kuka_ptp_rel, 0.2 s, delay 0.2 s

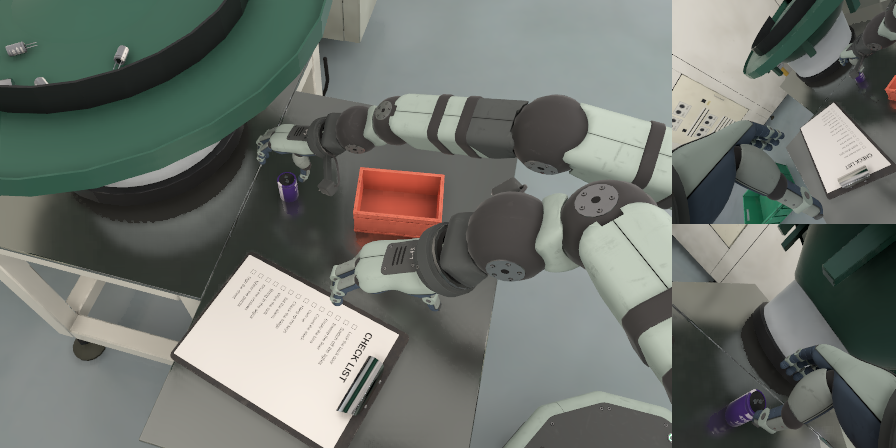R joints 101 2 -23 45 -12 -2 19, 761 -309 94, 26 -4 -96, 96 -13 26, 62, tips 13 2 104, 18 76 105, 3 77 105, -10 78 102. L joints 150 1 58 94 57 -21 2, 507 -7 333, 0 0 -100, -100 0 0, 81, tips 13 10 103, 18 -89 104, 3 -89 105, -11 -90 102. Torso joints 553. Camera 459 278 920, 18 -51 -84, -96 -28 -4

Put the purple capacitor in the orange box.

R: PTP_REL {A1 -4.37, A2 0.81, A3 0.74, A4 -4.86, A5 0.97, A6 -0.45, A7 0.27}
R: GRIP(35.3)
R: SET_thumb({thumb_x 0.1, thumb_y 6.4, thumb_z 0.0})
R: SET_index({index_x 0.0, index_y -7.7, index_z 0.0})
R: SET_middle({middle_x 0.0, middle_y -7.1, middle_z 0.0})
R: SET_ring({ring_x 0.0, ring_y -8.0, ring_z 0.0})
L: PTP_REL {A1 0.05, A2 0.09, A3 0.03, A4 0.14, A5 0.01, A6 0.04, A7 0.05}
